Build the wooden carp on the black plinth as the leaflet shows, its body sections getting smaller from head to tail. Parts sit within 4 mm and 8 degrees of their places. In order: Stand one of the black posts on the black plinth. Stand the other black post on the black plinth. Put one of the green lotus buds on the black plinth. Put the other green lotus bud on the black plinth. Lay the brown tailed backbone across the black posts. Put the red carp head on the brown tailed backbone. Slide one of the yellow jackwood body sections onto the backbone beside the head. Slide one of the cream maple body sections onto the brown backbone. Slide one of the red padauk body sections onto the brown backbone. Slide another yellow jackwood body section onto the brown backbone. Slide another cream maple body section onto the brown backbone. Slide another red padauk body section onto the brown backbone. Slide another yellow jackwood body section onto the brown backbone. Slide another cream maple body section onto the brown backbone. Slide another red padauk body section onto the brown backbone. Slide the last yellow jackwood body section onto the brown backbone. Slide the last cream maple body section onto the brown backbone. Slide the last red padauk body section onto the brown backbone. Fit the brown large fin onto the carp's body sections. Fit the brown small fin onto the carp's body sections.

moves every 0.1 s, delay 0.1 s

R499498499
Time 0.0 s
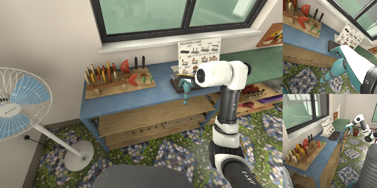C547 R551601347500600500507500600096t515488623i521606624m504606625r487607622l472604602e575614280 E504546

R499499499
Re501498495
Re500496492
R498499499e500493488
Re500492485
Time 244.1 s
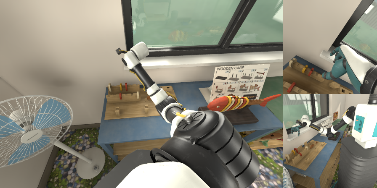C549 R480613413478597513487484598048t515504624i515590626m506543574r490541566l479539560e535611323 E457549

B520514532
B512508519
hold
hold
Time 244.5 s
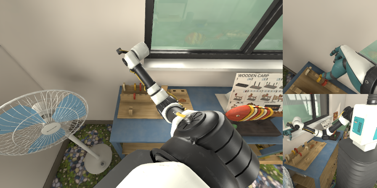C549 R481613414478597513487484598048t515504624i515590626m506543574r490541566l479539560e534611324 E457549

hold
hold
hold
hold
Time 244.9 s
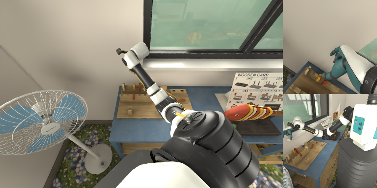C549 R479613414477597513487484598048t515504624i515590626m506543574r490541566l479539560e530611325 E457549

hold
hold
hold
hold
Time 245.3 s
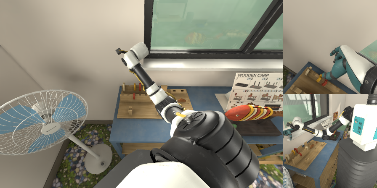C549 R479613414477597513487484598048t515504624i515590626m506543574r490541566l479539560e530611325 E457549

hold
R489499496501503500500i500499500
R479502494502505501500t500504500i500498500r500500499
R469511492503507501500t501500500i500501500r500499500
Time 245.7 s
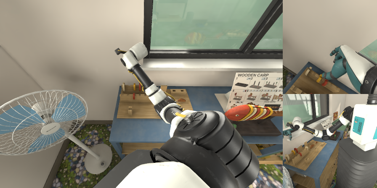C549 R477613413477596514489483598048t515504624i515590626m506543574r490541566l479539560e528612324 E457549

R467522493503508501500t500504500i500497500r500500499
R473535493503507501500t500499500i500500499r500499500
R482543495502505501500
R492548496i500502500
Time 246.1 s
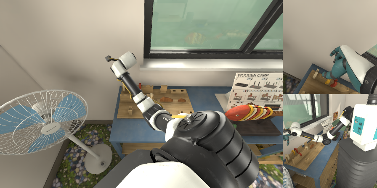C549 R467623412478596519498480598045t515506625i515588625m506543574r490540566l479539560e516617317 E457549

R495549498501502500500
R497547498r500501500
R497542498
R498533498
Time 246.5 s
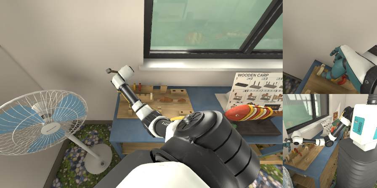C549 R464642411478595520500479598047t515505624i515590625m506543574r490540566l479539560e514621311 E457549

R499523498
R499512498
R499504498
hold
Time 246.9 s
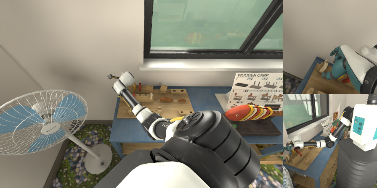C549 R464650411478595520500479598047t515505624i515590625m506543574r490540566l479539560e514623308 E457549

hold
hold
R501507503497501501500t500504500i500495500
R501516508493501501500
R501523511490501500500t500504500i500496500
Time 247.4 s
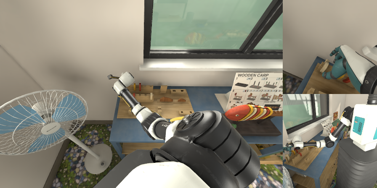C549 R464652412477596518501481598044t515506625i515587625m506543574r490540566l479539560e514622309 E457549

R500525510489500500500t500504500i500495500
R500523506489500500500i500495500
R501519502490500500500t500503500i500495500
R501511499494500500500t500503500i500495500
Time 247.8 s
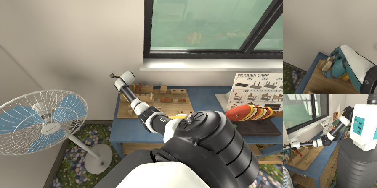C549 R464662415477597504501496600036t515511625i515581625m506543574r490540566l479539560e510617315 E457549

Rt500503500i500495500
Rt500504500i500495500
R500497499500500500500t500504500i500495500
Rt500504500i500495500
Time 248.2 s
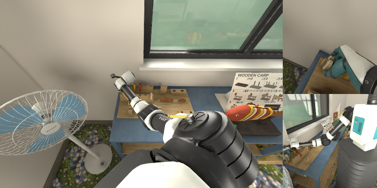C549 R464665415477597501501500600030t515515624i515575626m506543574r490540566l479539560e509616317 E457549

Rt500504500i500499500
Ri500496499
Rt501508499i501492498m500500498r500500498l500501498
Rt501511498i502487497m500500497r500500497l501500497
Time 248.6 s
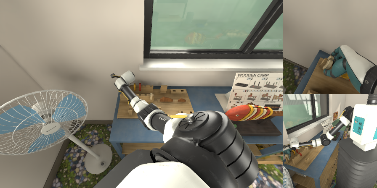C549 R464665415477597500501500600028t515516625i515574625m507543574r490540566l479539559e509615317 E457549

Rm500500497l501500497
Rt501512498i501488498m500500497r500500497l501500497
Rm500500497r500500497
Rm500500497l500500498
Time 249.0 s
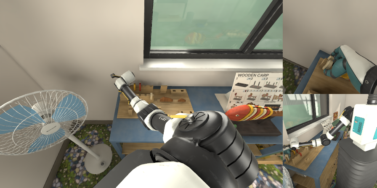C549 R464665415477597500501500600026t515517624i515573625m507543570r491540562l479539556e509615317 E457549

R499494498m500500497r499500497l500500498
R500486498
R500476498502500500500m500500497r500501497l500501498
R500470496504500500500
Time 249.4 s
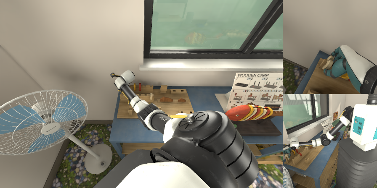C549 R464662415477597501501500600026t515517624i515573625m507543567r490540559l479539553e509615317 E457549

R500465493506500500500
R500462489506500500500m500501498r500501499l500501499
R500456484502500500500
R500452478497500500500
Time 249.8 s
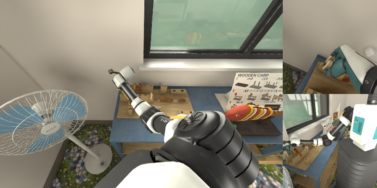C549 R464649413477597508501492600026t515517624i515573625m507544564r490541557l478541552e512618314 E457549

R501447479494499500500m500501499r499501499l500501499
R503445484494498500500
R507443492496497500500
R512443498498495500500
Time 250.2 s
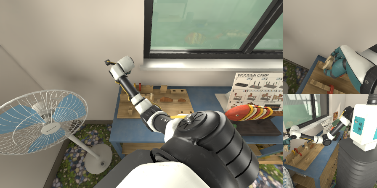C549 R465630406477597502500498600027t515517624i515573625m507545562r490542556l478542551e513617316 E457549

R522448503499492499500
R533457506499487499500
R542470509499484500500
R545483509499483500500
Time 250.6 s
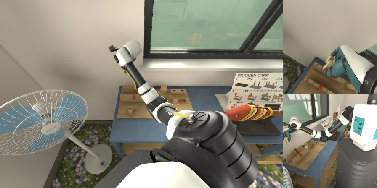C549 R474613407478598498488500599027t515517624i515573625m507545562r490542556l478542551e520611325 E457549

R541491508500485500500
R531495505500488500500
R519497503500492501500
R508498500
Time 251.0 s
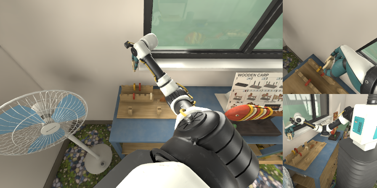C549 R488610410479598493470500595027t515517624i515573625m507545562r490542556l478542551e541603331 E457549

hold
hold
hold
hold
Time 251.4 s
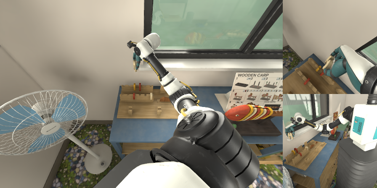C549 R489610411478597493468500595027t515517624i515573625m507545562r490542556l478542551e546601331 E457549

R500498499
R500498499
hold
R500499499t500511499i502487498r500501500
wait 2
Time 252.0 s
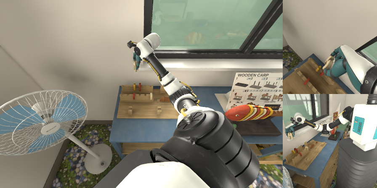C549 R489610411478597493468500595027t515516624i515573625m507545562r490543556l478542551e546601331 E457549

hold
hold
B498498496
B494495489
B489491481
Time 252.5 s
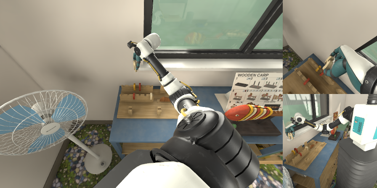C549 R490610411479597493468500595028t514516625i516572625m507545562r490543556l478542551e546601331 E457549

R503497498 B485486473
B481483466
B477480459
B473477453
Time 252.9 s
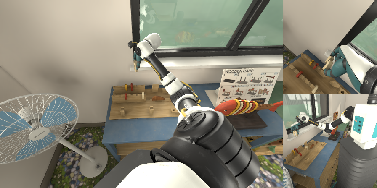C549 R490610411478597493468500595028t514516625i516572625m507545562r490543556l478542551e548601331 E457549

B471475449
Rt501513498i501489498 B468473444
B466472441
B465471439
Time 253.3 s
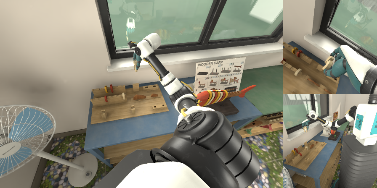C549 R490610411478597493468500595028t514516625i516572625m507545562r490543556l478542551e547601331 E457549

B464471439
B464471438
B465471439
B467472441
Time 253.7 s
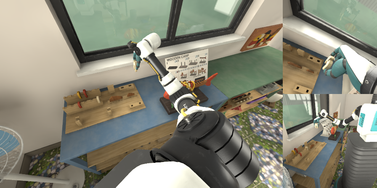C549 R489610411478597493468500595027t515517624i515573626m507545562r490543556l478542551e546601331 E457549

B469474445
B471476449
B474478455
B478481461
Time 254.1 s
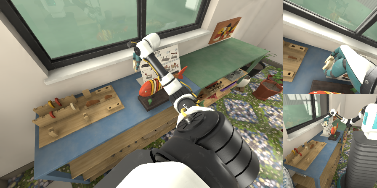C549 R489610411478597493468500595027t515517624i515573626m507545562r490543556l478542551e545601331 E457549

B482484468
R498499499500500499500 B486488475
R497499500 B490491483
B495496491
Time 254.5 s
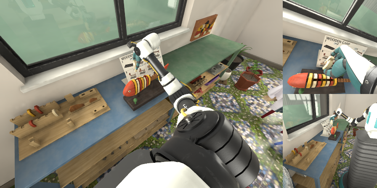C549 R489610411478597493468500595027t515517624i515573626m507545562r490543556l478542551e545602331 E457549

hold
hold
hold
Rt502512498
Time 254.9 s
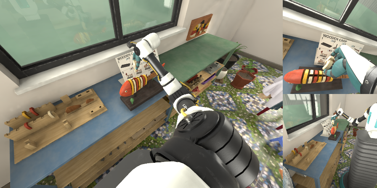C549 R489610411479597493468500595027t515517624i515573626m507545562r490543556l478542551e545602331 E457549

hold
hold
hold
hold
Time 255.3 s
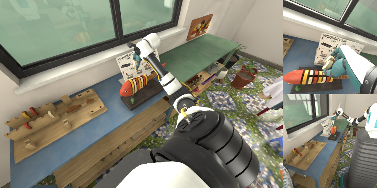C549 R489610411479597493468500595027t516517624i515573626m507545562r490543556l478542551e545601331 E457549

R501498499
R508498501500497500500
R517498504500492500500
R528499508501488500500
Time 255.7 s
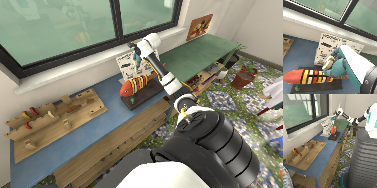C549 R490610411479597492467500594027t516517624i515573626m507545562r490543556l478542551e547601331 E457549

R534502510501485500500
R538509511500483500500
R538517510500483501500
R531527508501486501500
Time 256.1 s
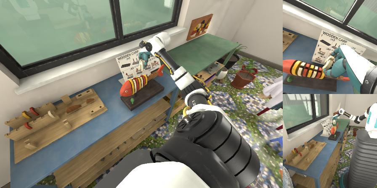C549 R502612415481598489450500587027t516517624i515573626m507545562r490543556l478542551e559592332 E457549

R522534505501490500500
R508531500500494500500
R499523496
R496511494
